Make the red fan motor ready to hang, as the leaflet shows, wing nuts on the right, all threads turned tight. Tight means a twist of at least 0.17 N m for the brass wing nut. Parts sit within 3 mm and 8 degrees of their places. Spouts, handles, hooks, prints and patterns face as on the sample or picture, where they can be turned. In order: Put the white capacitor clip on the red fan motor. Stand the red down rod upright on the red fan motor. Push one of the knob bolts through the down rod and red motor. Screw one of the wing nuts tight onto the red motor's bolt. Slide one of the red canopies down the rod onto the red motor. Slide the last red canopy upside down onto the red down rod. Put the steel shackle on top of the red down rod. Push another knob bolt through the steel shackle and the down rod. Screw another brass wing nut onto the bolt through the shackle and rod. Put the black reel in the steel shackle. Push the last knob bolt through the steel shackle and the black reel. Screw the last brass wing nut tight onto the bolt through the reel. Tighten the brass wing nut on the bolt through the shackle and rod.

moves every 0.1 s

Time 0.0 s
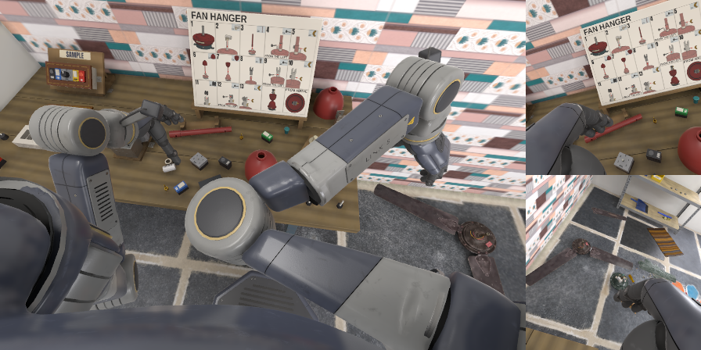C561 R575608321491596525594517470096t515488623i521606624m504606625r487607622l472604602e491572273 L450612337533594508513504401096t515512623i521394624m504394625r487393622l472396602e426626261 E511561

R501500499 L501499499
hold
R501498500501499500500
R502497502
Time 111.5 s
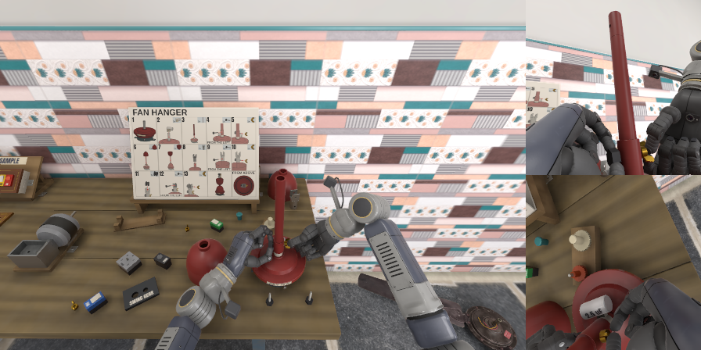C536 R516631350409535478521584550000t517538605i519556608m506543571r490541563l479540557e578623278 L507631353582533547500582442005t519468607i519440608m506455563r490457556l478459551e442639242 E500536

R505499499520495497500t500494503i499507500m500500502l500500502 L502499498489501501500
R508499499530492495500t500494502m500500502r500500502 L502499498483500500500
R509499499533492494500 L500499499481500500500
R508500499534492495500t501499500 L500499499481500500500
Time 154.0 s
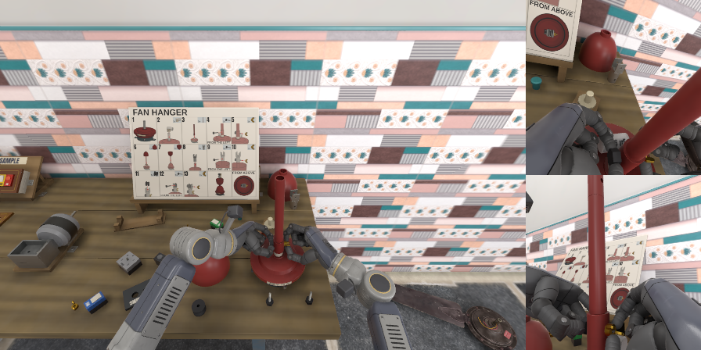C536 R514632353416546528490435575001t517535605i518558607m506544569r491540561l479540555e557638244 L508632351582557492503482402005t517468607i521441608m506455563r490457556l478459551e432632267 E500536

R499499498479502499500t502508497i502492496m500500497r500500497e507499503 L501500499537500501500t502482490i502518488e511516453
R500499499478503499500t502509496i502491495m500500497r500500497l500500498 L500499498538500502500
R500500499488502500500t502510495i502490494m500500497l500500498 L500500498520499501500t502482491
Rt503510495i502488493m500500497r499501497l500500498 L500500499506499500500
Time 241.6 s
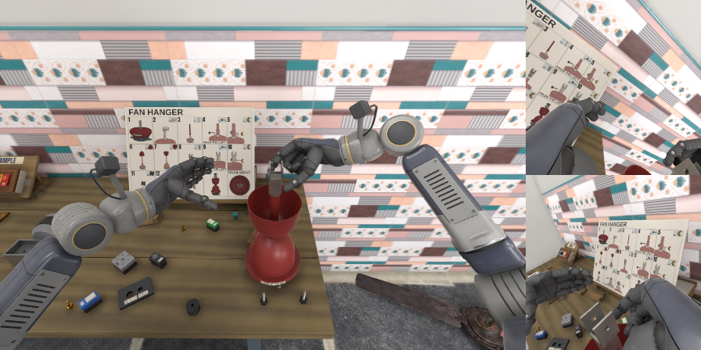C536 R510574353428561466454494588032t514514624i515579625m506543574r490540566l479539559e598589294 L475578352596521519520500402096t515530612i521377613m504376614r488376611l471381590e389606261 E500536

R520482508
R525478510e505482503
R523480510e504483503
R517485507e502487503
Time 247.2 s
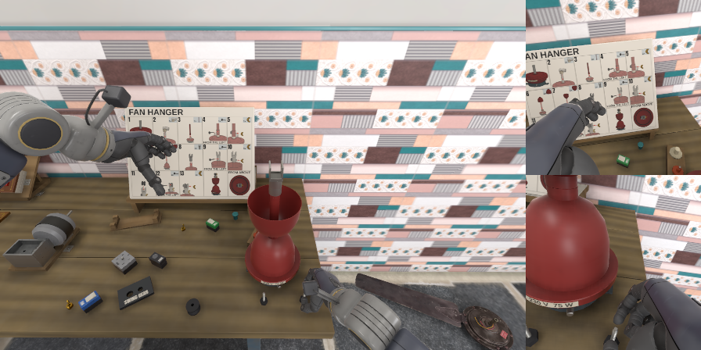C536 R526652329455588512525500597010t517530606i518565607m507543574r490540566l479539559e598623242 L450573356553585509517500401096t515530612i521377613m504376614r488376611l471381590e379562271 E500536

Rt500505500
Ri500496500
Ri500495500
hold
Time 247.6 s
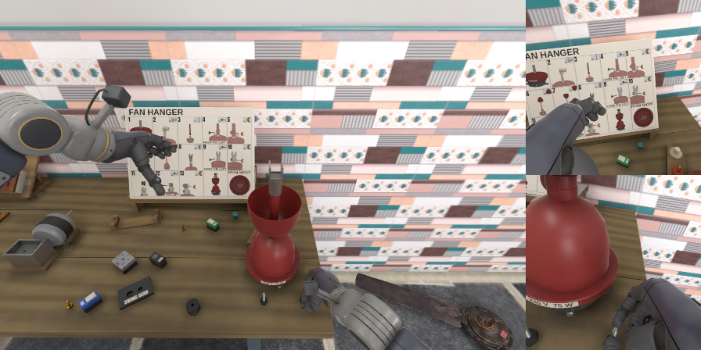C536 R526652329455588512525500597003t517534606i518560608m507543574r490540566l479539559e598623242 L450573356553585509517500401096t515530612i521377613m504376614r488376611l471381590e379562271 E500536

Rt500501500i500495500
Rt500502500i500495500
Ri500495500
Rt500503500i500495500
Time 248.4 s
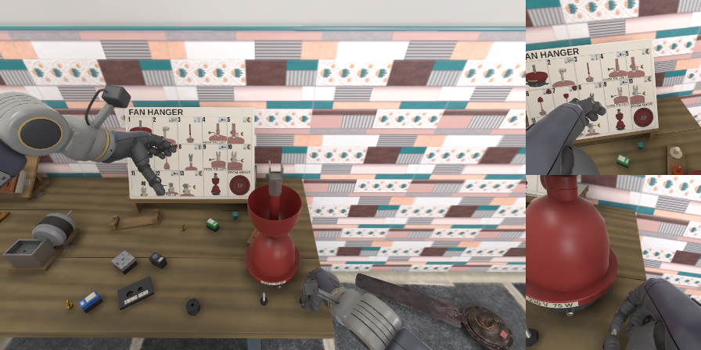C536 R526652329455588512525500597000t517536606i519553608m507543574r490540565l479540559e598623242 L450573356553585509517500401096t515530612i521377613m504376614r488376611l471381590e379562271 E500536

Rm500500497r500500497l501500497
Rt501506498i501494497m500500497r500500497
Rm500500497l501501498
Rm500500497r500500497l500500498
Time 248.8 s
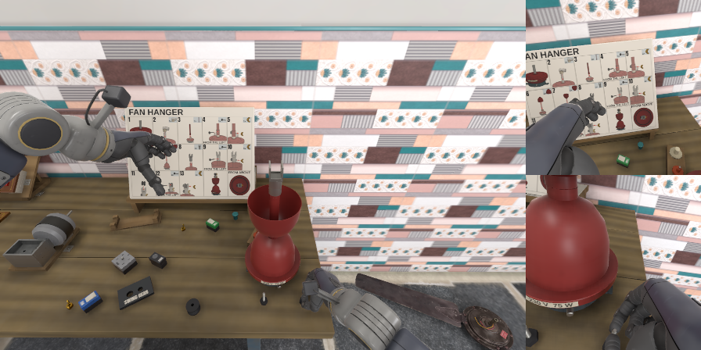C536 R526652329455588512525500597000t517537606i519553608m507543569r490540561l479540556e598623242 L450573356553585509517500401096t515530612i521377613m504376614r488376611l471381590e379562271 E500536

Rm500500497r500500497l500500498
Lt500499502i499502502m500508502r500502501
Rm500500497r500501497l500501498 Lt500494505i497508506m500538503r499524507l500506505
Lt501488508i495513509m501568485r500564496l503540516
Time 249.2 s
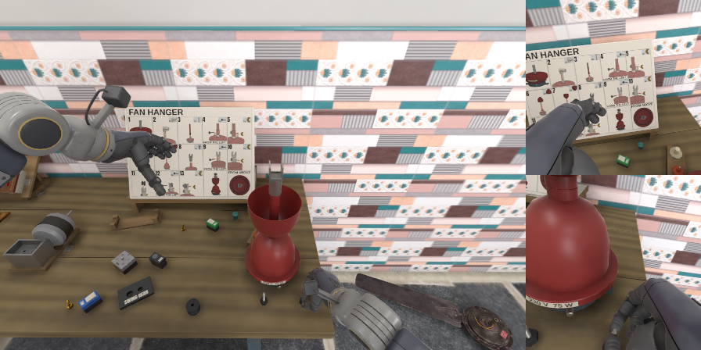C536 R526652329455588512525500597000t517537606i519553608m507544566r490540559l479540554e598623242 L450573356553585509517500401096t515528614i520379615m504388617r488381613l471382591e379562271 E500536

Rm500500497l500501498 Lt501486508i495515509m502567466r501576470l506572499
Lt500488506m501543460r503558453l507571466
Rm500501498r499501499 Lt500493504r502524463l505540454
Lr501505483l502510468
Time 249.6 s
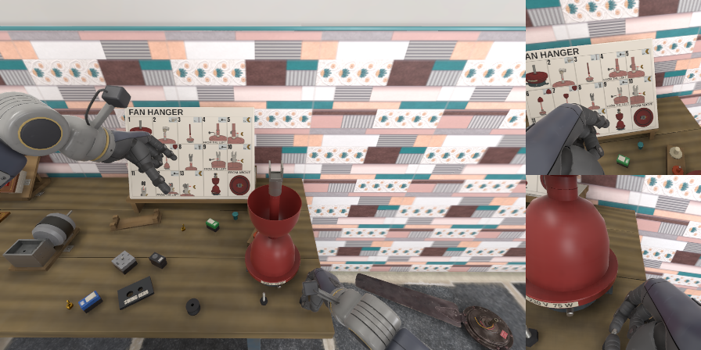C536 R526652329455588512525500597000t517537606i519553608m507544563r490541557l478541552e598623242 L450573356553585509517500401074t515513623i515393623m506456579r490459575l479461571e379562271 E500536

Lm500501496
R500499499r500502499l500501499 L500501498t500496501i500504501r500500495l500500497
R500496499 L498506497500501497500t500488502i500512502
R500491499 L496512495500501493500t500487501r500500496
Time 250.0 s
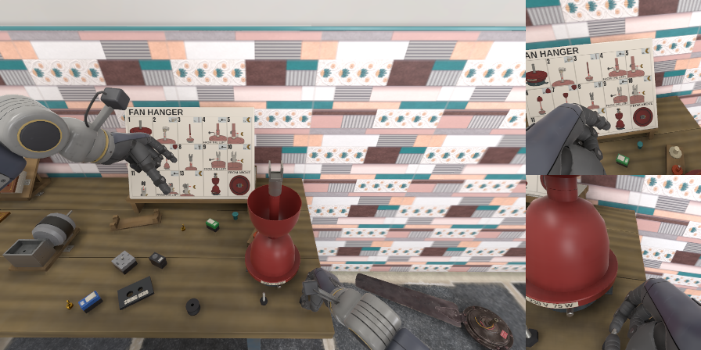C536 R526652328455588512525500597000t517537606i519553608m507545563r490543556l478542551e598623242 L450574355553584509517500401070t515511623i515397624m506456575r490460569l478461560e378564270 E500536

R497484497500500501500 L492524491500502486500t500488501i500514496
R493478495499501504500e499500506 L489535488500504481500i500511491
R484473490498502508500 L487544485500504476500i500513484
R476471487498503513500 L485550483500504472500i501511486e520577459
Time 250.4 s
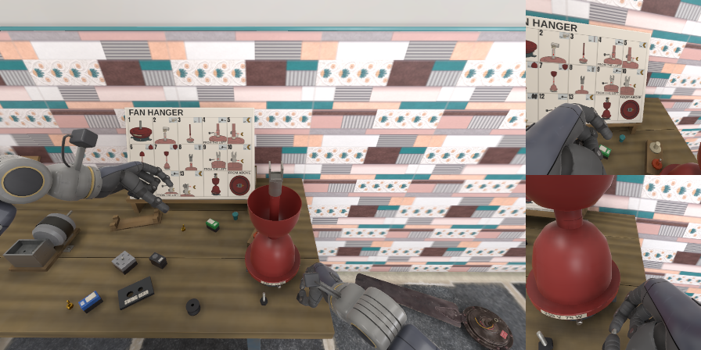C536 R523644327451586511526502596000t517537606i519553608m507545563r490543556l478542551e596624244 L447586352572570505512496401046t516496627i515415619m506456575r490460566l478461560e379589258 E500536

R467471485497505518500 L485552483500505471500t499501497i501510491
R460472486496506521500 L487551483500505472500t500496494i502509497
R455475491496506523500 L489547485500505475500t500491487i501503499
R453478496496506523500 L491540487500504479500t501488483i501504500e532533487
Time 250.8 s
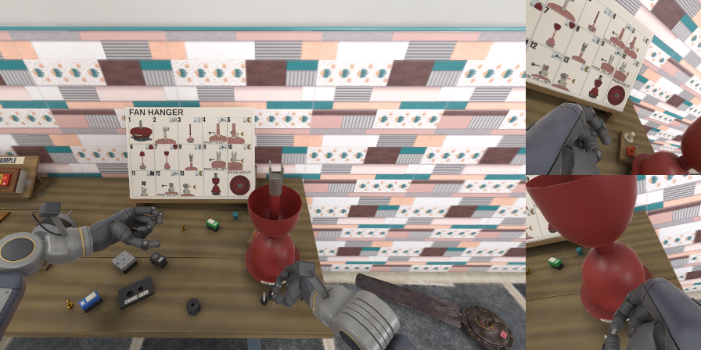C536 R504629321426567512531517593000t517537606i519553608m507545563r490543556l478542551e582633244 L441609344596528499501492400034t516492620i517428608m506456575r490460566l478461560e395617244 E500536

R460482502496505520500 L495527491500503486500t501490487i500502500e519517493
R468487505497504517500 L498514495500502493500t501491493
R471489506498504515500e473505499 L499508497500501496500t501494499i500501500
R471490509498504515500e495500517 L500505497t499499499i500504499m500500499r500500499l501500499
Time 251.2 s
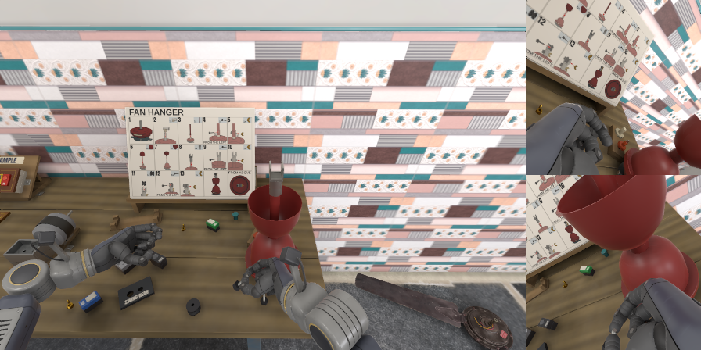C536 R489623323413547515531530590000t517537606i519553608m507545563r490543556l478542551e564638242 L439617341599514496497492400022t517481607i517430608m506457575r490460566l478461560e401623241 E500536

R469491512497504516500e508497531 L501501498500500499500t500499499i500501500r501500500l501500500
R467490514497505516500e506495535 Lt500498499
R462488518498505518500e500493538 Li500498500
R456487522497505521500e492491541 Li500501500r499500500
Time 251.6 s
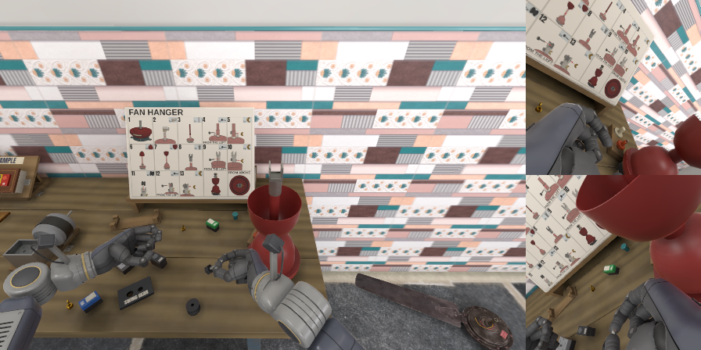C536 R472617331405523520528542586000t517537606i519553608m507545563r490543556l478542551e566636257 L439618341599512496497492400019t517477606i517431608m506457574r491460566l479461560e402623241 E500536

R456487523497505521500e485491537 Lt501498500i500499500r499500500
R461488520497505518500e481491529
R472491515498504514500e483493520 Lt500499500
R483493509499503509500
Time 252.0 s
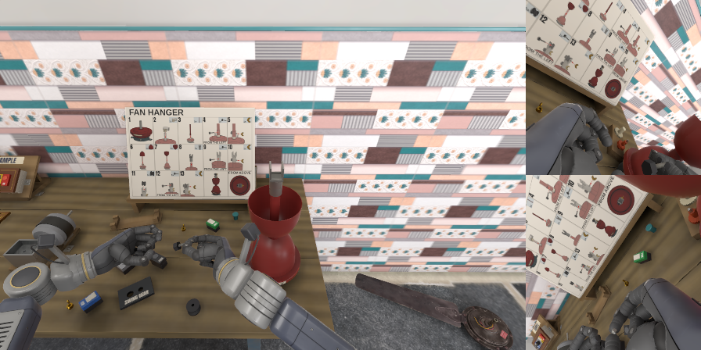C536 R455612340403498526521553582000t517537606i519553608m507545563r490543556l478542551e559632270 L439618341599512496497492400017t517476606i517430608m506457574r490460566l479461560e402623241 E500536

R492496504500502505500 L501499499
R498498501
R501500500500500500500
hold
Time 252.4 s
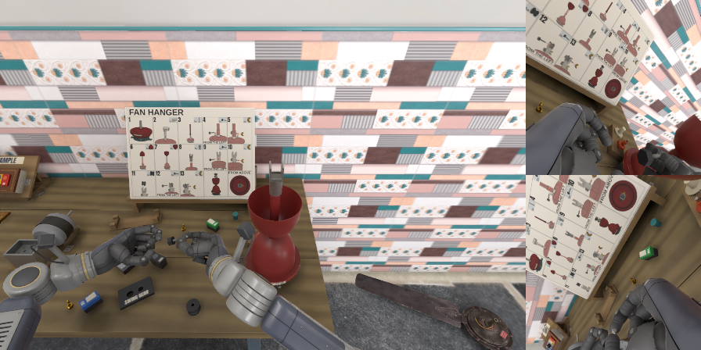C536 R452611341404494528520554582000t517537606i519553608m507545563r490543556l478542551e557632271 L439618341599512496497492400017t517476606i517430608m506457574r490460566l479461560e402623241 E500536

R501499499
L504498499497501501500
L510496498492501501500
L515493497489500501500
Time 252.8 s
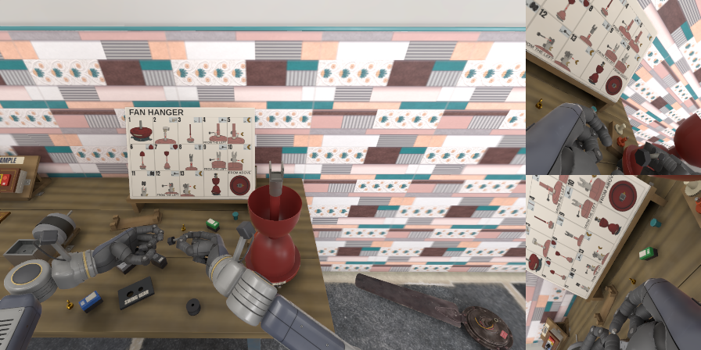C536 R452611342404494528520554582000t517537606i519553608m507545563r490543556l478542551e557632271 L440618341599512494496488401017t517476606i517430608m506457574r490460566l479461560e400622241 E500536

L517492497489500501500
L517493498493501500500
L515494499
L513495500
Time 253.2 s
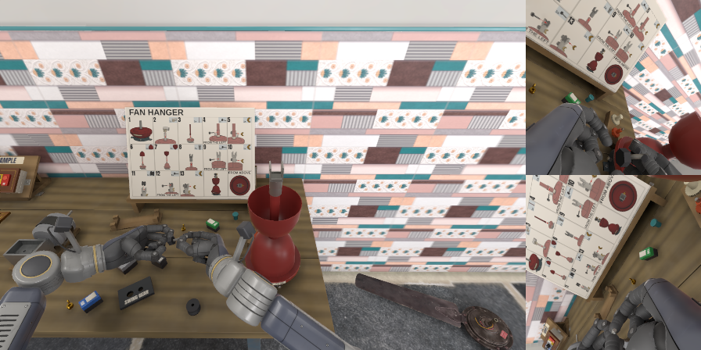C536 R452611342404494528520554582000t517537606i519553608m507545563r490543556l478542551e557632271 L447615340599512492495476403017t517476606i517430608m506457574r490460566l479461560e399621242 E500536

L510496500
L506498499
hold
hold
Lt500498500i500502500
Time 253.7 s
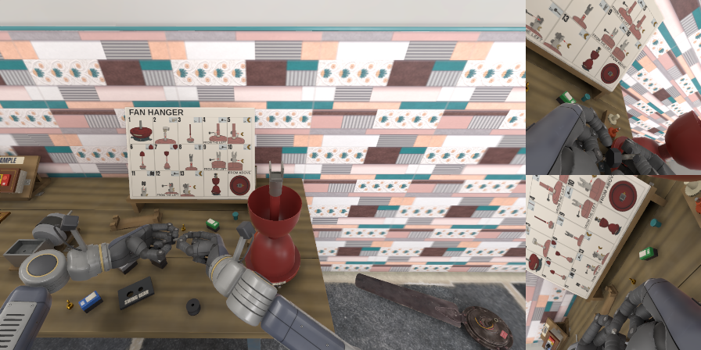C536 R452611342404494528520554582000t517537606i519553608m507545563r490543556l478542551e557632271 L450614340599512492495476403017t517476606i517430608m506457574r490460566l479461560e399621242 E500536

Lt500495500i500505500
hold
Li501505500
Lt501498500i501505500
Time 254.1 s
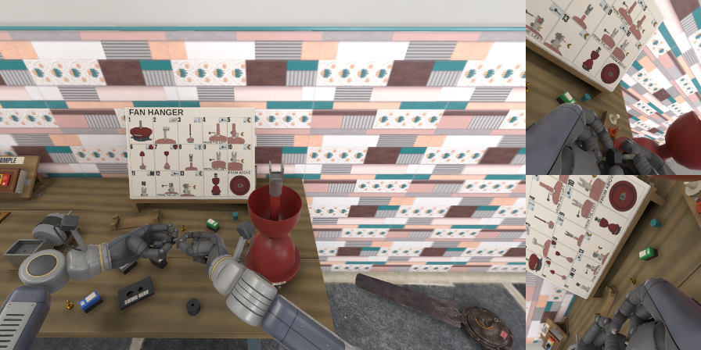C536 R452611342404494528520554582000t517537606i519553608m507545563r490543556l478542551e557632271 L450614340599512492495476403010t517471606i518435608m506457574r490460566l479461560e399621242 E500536

Li501505500
Lt500498500i500505500
Lt500497500i500505500
Lt500500499i500501499
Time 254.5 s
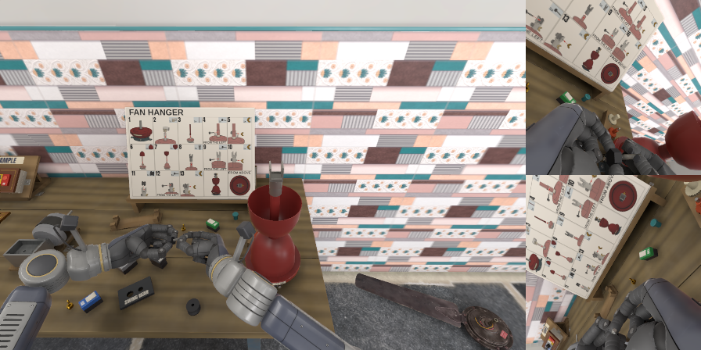C536 R452611342404494528520554582000t517537606i519553608m507545563r490543556l478542551e557632271 L450614340599512492495476403006t517469607i518440609m506457574r490460566l479461560e399621242 E500536

Lt501494497i502507496m500500499r500500498l500500498
Lt502488494i503512492m501500497r500500497l500500497
Lt502484492i503515491l501500497
R501500499 Lm500500497r500500497l501499497
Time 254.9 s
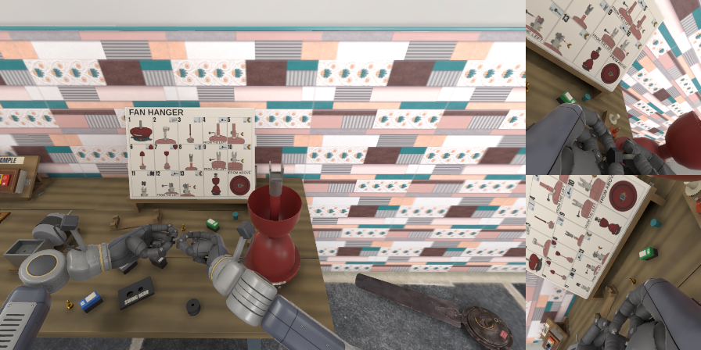C536 R452611342404494528520554582000t518537606i519553608m507545563r490543556l478542551e557632271 L450614340599512492495476403005t518468606i518440608m507457571r490460563l479461557e399621242 E500536

Lt501484492i502517490m500500497r500500497
Lm500500497l500500498
Lm500500497r500500497l500500498
Lm500500497l500500498
